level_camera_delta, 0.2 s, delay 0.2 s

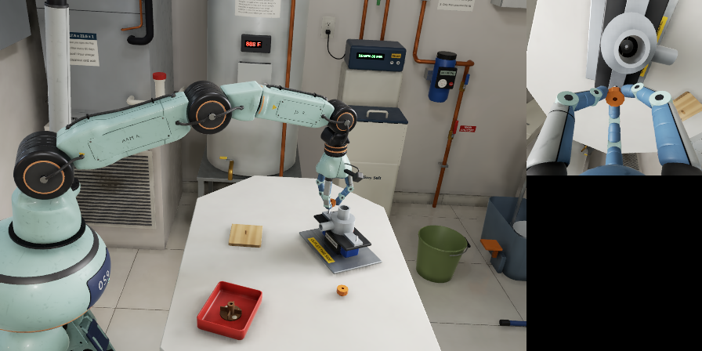R 225 693 1223, 4 100 2, -99 4 -10, 21, tips 0 -18 146, 18 9 146, -15 9 145. Base. Camera 807, 2 45 89, 100 -5 0

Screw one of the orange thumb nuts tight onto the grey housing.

R500503503500500500485t500510496i486492492m513494493 B500500500
